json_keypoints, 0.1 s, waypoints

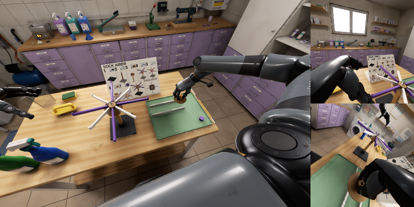R 506 -343 188, 1 0 -100, 16 99 0, 16, tips 16 32 123, 25 63 124, 6 65 124, -14 43 56. L 538 333 379, 7 -69 -72, -99 7 -16, 96, tips 17 13 122, 29 -106 123, 6 -107 125, -18 -107 121. Base. Head -20 52. Camera 121 -26 713, 58 -21 -78, -34 -94 0
{"right": {"points": [504.5, -342.6, 307.7, 502.7, -361.0, 187.7, 508.5, -325.4, 187.6], "thumb": [16.2, 31.5, 123.3], "index": [25.0, 62.9, 124.5], "middle": [5.6, 65.4, 124.4], "ring": [-13.6, 42.9, 56.3]}, "left": {"points": [530.4, 415.9, 464.9, 481.1, 336.7, 369.7, 595.4, 328.8, 387.7], "thumb": [16.9, 12.6, 122.0], "index": [29.1, -106.0, 123.5], "middle": [5.6, -106.9, 124.6], "ring": [-18.0, -107.0, 121.0]}, "base": [0.0, 0.0, 0.000], "head": [-0.350, 0.900]}

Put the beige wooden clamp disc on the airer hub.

{"right": {"points": [510.5, -302.0, 338.5, 507.9, -313.5, 218.7, 511.5, -292.5, 218.5], "thumb": [18.8, 47.4, 118.6], "index": [24.1, 54.7, 122.0], "middle": [5.6, 57.6, 121.7], "ring": [-13.4, 43.0, 56.4]}, "left": {"points": [530.6, 416.8, 464.1, 481.5, 337.3, 369.0, 596.0, 330.2, 386.6]}, "base": [0.2, 0.0, 0.000], "head": [-0.342, 0.893]}
